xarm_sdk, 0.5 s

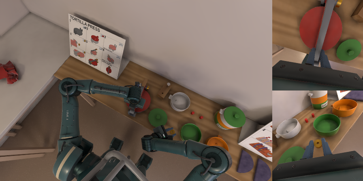R 393 -163 59, 62 -53 -58, -65 -76 0, 27. L 427 107 89, 3 0 -100, 9 -100 1, 18. Base. Camera 217 4 923, 33 16 -93, 47 -88 2
right.set_servo_cartesian([393.1, -162.6, 59.2, 179.5, -54.8, -39.8])
right.set_gripper_position(208)
left.set_servo_cartesian([427.4, 106.8, 88.6, 179.7, -1.7, 5.1])
left.set_gripper_position(135)
base.move(0.0, 0.0, 0.0)

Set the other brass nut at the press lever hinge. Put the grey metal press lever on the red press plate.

right.set_servo_cartesian([392.9, -162.7, 59.4, 179.5, -54.9, -39.8])
right.set_gripper_position(4)
left.set_servo_cartesian([427.0, 107.1, 79.7, 179.8, -2.1, 4.9])
left.set_gripper_position(1)
base.move(0.1, 0.1, 0.0)
